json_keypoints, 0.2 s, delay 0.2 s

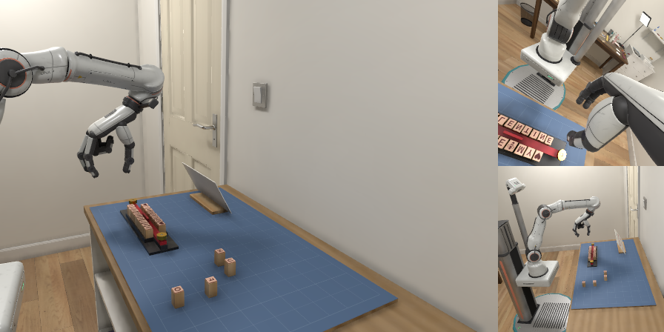R 428 271 177, 1 0 -100, -100 -4 -1, 70, tips 21 21 176, 34 112 178, 9 112 178, -14 57 94, -30 55 84. Base. Camera 344 -891 489, 41 87 -26, 91 -42 3
{"arm": {"points": [426.2, 270.7, 296.6, 472.6, 273.2, 177.2, 383.1, 269.2, 176.0], "thumb": [20.9, 21.0, 176.4], "index": [34.0, 111.9, 177.9], "middle": [8.9, 112.1, 178.1], "ring": [-14.2, 57.2, 93.5], "little": [-30.2, 55.2, 84.5]}, "base": [0.0, 0.0, 0.000]}

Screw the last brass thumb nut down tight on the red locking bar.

{"arm": {"points": [402.1, 256.6, 307.4, 446.9, 257.8, 187.3, 357.0, 253.9, 187.4], "thumb": [21.0, 20.8, 176.4], "index": [34.0, 112.1, 177.9], "middle": [8.8, 112.2, 178.1], "ring": [-14.3, 57.9, 93.0], "little": [-29.9, 55.6, 83.7]}, "base": [0.1, 0.0, 0.000]}
